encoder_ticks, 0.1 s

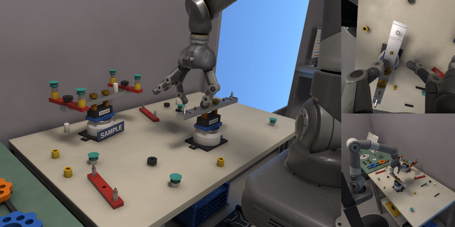R joints 53 4 48 117 -23 71 -39, 473 -52 161, 0 0 -100, 96 27 0, 44, tips 0 -36 176, 30 125 157, 0 31 178, -30 125 157. Torso joints 679. Base. Camera -74 634 428, 64 -68 -34, -71 -70 6
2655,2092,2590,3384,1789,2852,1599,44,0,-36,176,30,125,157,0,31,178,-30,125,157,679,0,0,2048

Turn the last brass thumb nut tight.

2644,2121,2589,3360,1764,2855,1616,37,0,-28,175,30,125,157,0,31,178,-30,125,157,679,0,0,2048
